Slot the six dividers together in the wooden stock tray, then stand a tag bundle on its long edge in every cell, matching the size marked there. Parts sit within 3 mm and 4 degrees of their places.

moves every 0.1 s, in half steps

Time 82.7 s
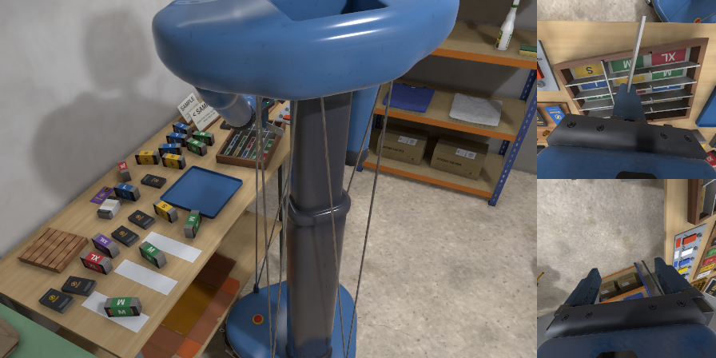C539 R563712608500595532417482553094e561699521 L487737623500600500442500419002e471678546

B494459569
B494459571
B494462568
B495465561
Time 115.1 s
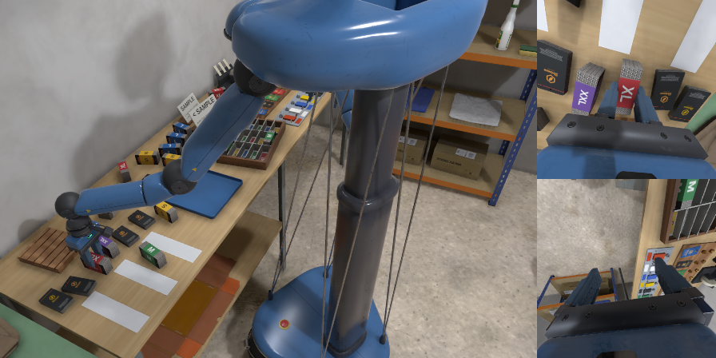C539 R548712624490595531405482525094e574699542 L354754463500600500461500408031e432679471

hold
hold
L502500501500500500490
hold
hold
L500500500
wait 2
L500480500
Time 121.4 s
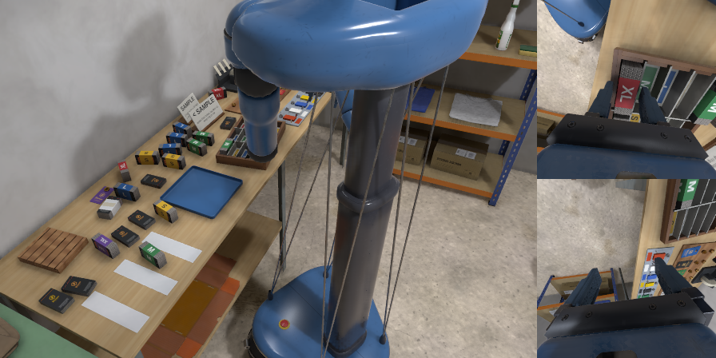C539 R548712624490595531405482525094e574699542 L486751597500600499404500529046e488690517

L500496500
L500478500
L498460495
L485452477500496500500
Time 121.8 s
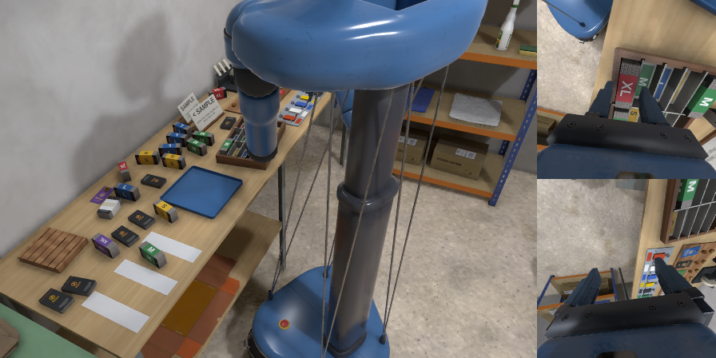C539 R548712624490595531405482525094e574699542 L486745596500600500404500529046e488690517

L469454454500494500500
L449468422500488500500
L430484398498480499500
L423496384498474499500
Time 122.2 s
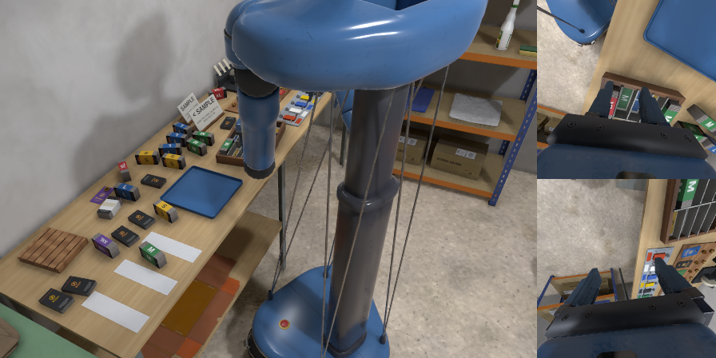C539 R548712624490595530405482524094e574699542 L473739578500600500402500517046e485695504

L422500382500470500500
L422502382500466500500
L420502381497462501500
L420502381497460501500
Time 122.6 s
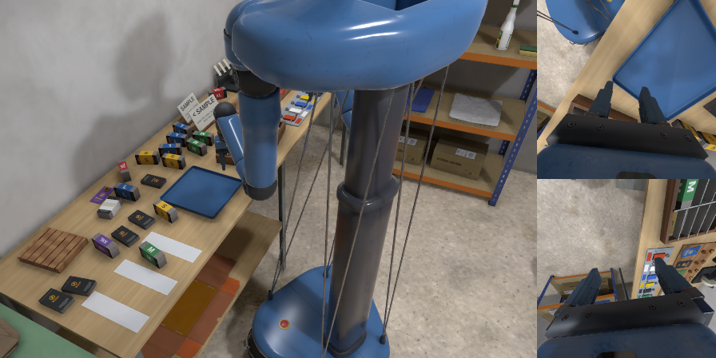C539 R548712624490595531405482524094e574699542 L455739552500600500400500491046e486699484

L420502381499460502500
L420502381499458502500
L422502382497458501500
L422502382497458501500
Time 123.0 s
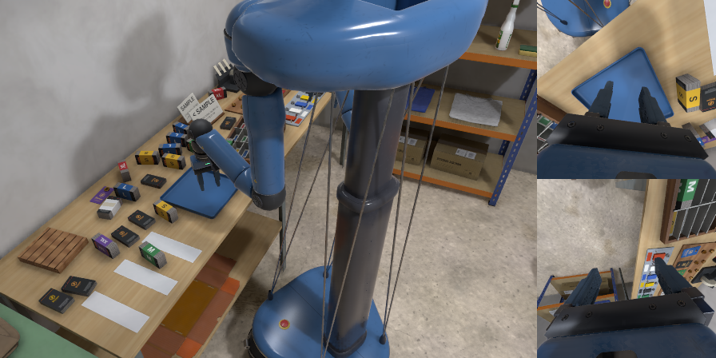C539 R548712624490595531405482524094e574699542 L438739527501600500408501460046e492699473

L420500381499458502500
L420500381499460502500
L420502381497464501500
L420502381497466501500
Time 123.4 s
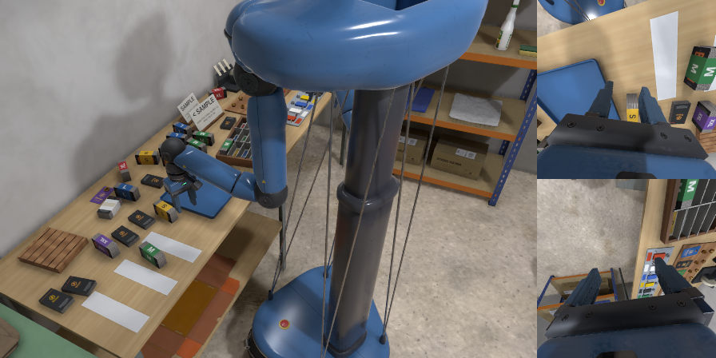C539 R548712624490595531405482525094e574699542 L422739504500600501421501438046e494699475

L420502381497468501500
L423502389497474501500
L430504398498480499500
L442514413498486499500
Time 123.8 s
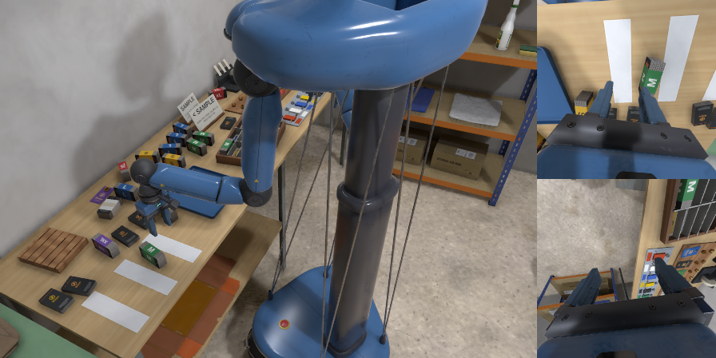C539 R548712624490595531405482524094e574699542 L404740478501600501436501423046e483699477

L453524428497492501500
L468532451
L482534474
L494526489
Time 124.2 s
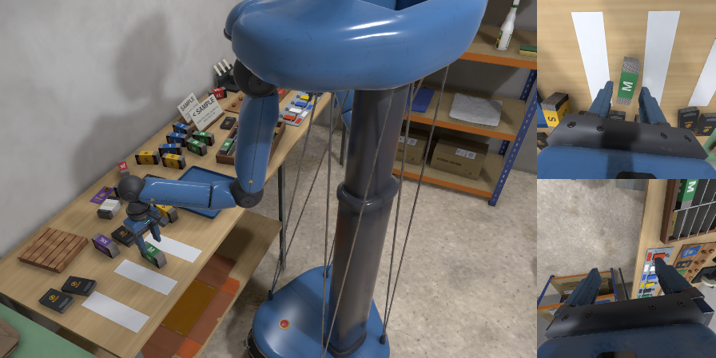C539 R548712624490595531405482524094e574699542 L398746469501600500438500421046e477699476

L499516497
L500510500
hold
hold
hold
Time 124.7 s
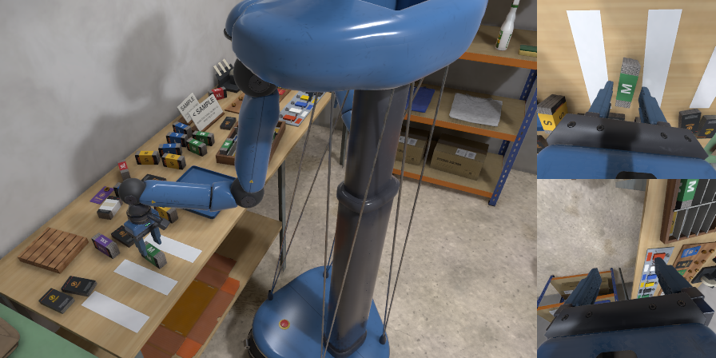C539 R548712624490595531405482525094e574699542 L398748469500600500438500422046e477699476

L500504500
L500512500
L500518500
L500522500
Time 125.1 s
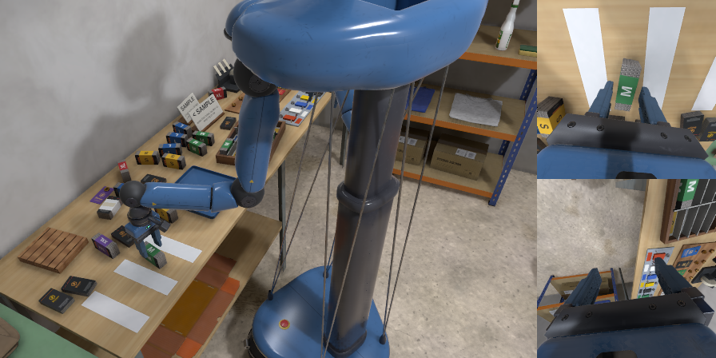C539 R548712624490595531405482525094e574699542 L398751469500600500438500422046e477699476

L500518500
L498512499
hold
L500500500
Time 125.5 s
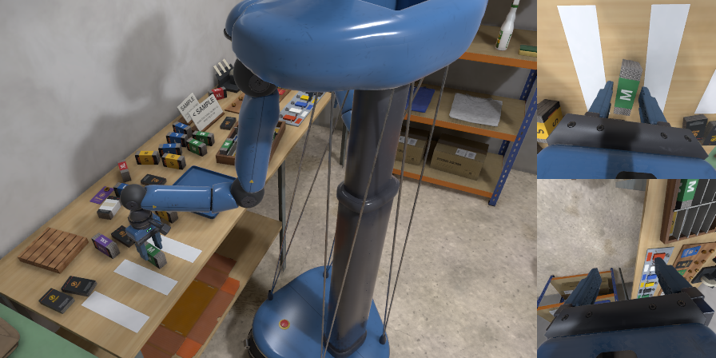C539 R548712624490595531405482525094e574699542 L398754469500600500438500422046e477699476

L500498500502502501476
hold
L500500500500500500500
hold
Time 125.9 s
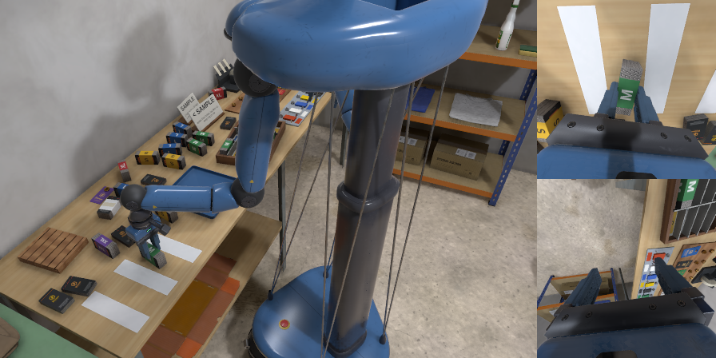C539 R548712624490595531405482525094e574699542 L398754469500600500437500422030e477699476

hold
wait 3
L500478500
L503456503
L511446521500502500500
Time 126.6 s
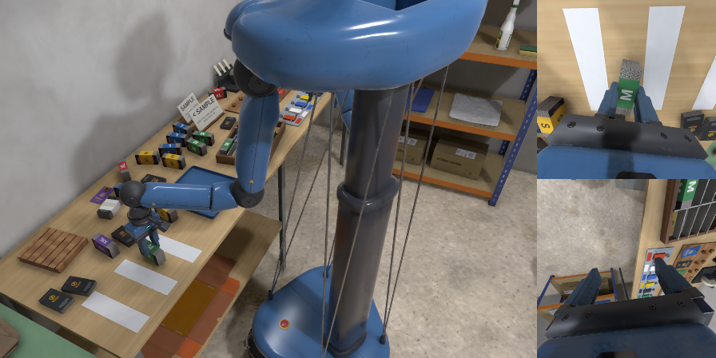C539 R548712624490595531405482525094e574699542 L398749469500600500438500422030e477699476

L526448544500504500500
L543458577500510500500
L556470603500516500500
L566480618500522500500
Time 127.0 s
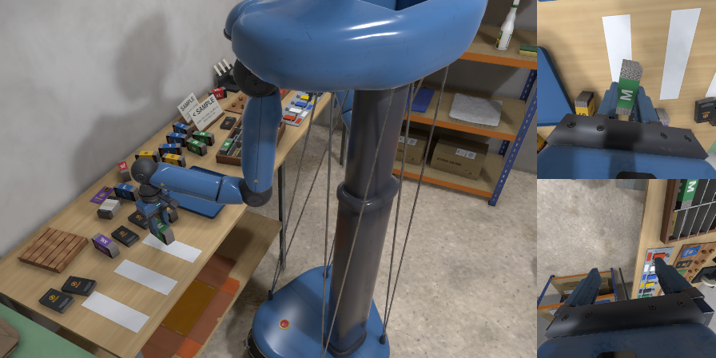C539 R548712624490595531405482525094e574699542 L407740485499600499432499427030e484699477

L570486624501526498500
L569494626503530499500
L569498626503532499500
L569502626503534499500
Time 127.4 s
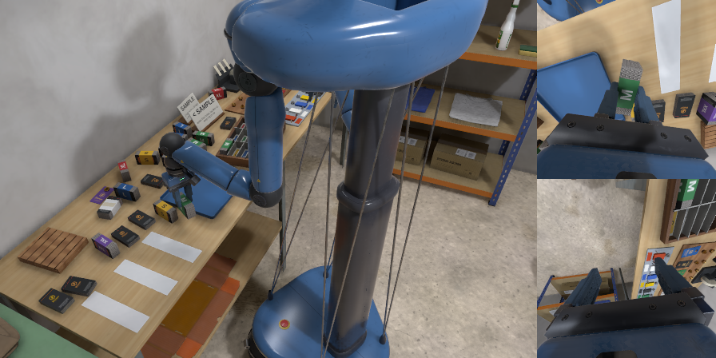C539 R548712624490595531405482525094e574699542 L420738509499600499419499441030e490699476

L571504626503534499500
L571504626501532498500
L571504626501530498500
L567504620503526499500
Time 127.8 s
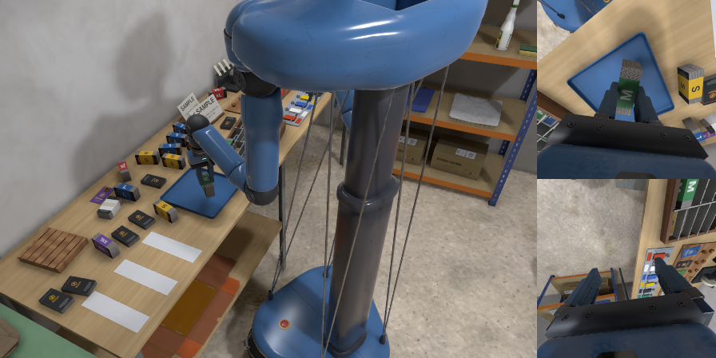C539 R548712624490595531405482525094e574699542 L436739536500600499407499462030e487699480

L560504611503520499500
L553504596503516499500
L545502582503512499500
L533500564
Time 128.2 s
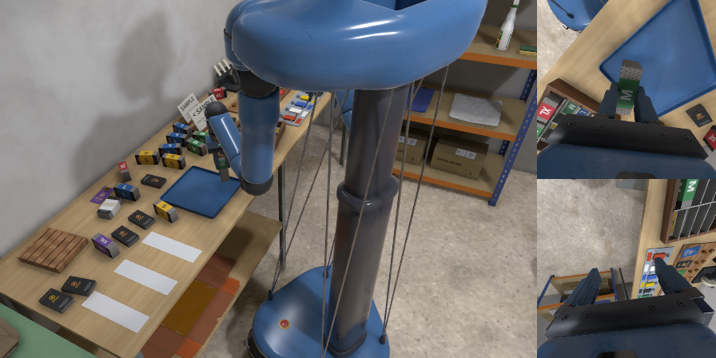C539 R548712624490595531405482525094e574699542 L450740561500600500403500477030e483698490

L524500548500502500500
L516500530
L511500517
hold
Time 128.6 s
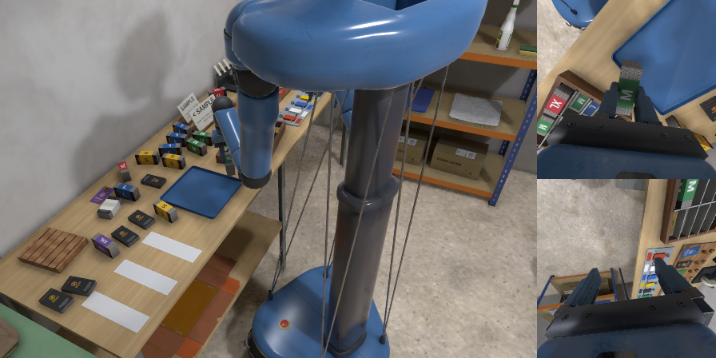C539 R548712624490595531405482525094e574699542 L454740568500600500402500478030e482697495

hold
hold
R500494500 L500494500
R500482500e500482500 L499480502e499482502
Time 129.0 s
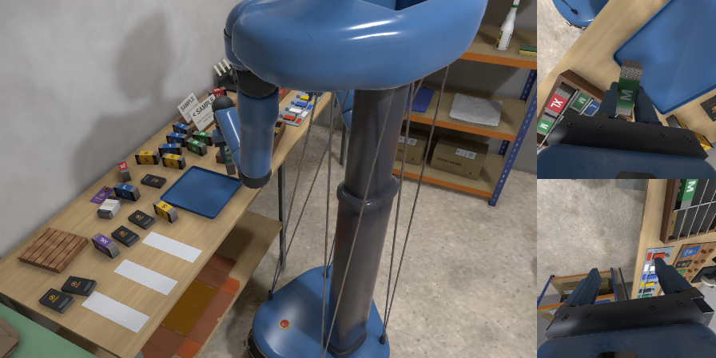C539 R548711624490595531405482525094e574699542 L454739568500600500402500478030e482697495

R500468500e501464498 L499466502e500464500
R500462500e501458496 L500460500e500458500
R501466498e501464498 L501468498e501466498
R501480498e501480498 L501480498e501480498
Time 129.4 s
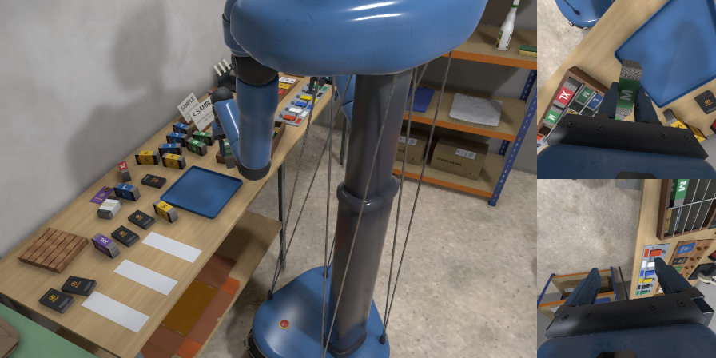C539 R548703624490595531405482524094e574691542 L454731568500600500402500478030e482689495

hold
hold
hold
hold
hold
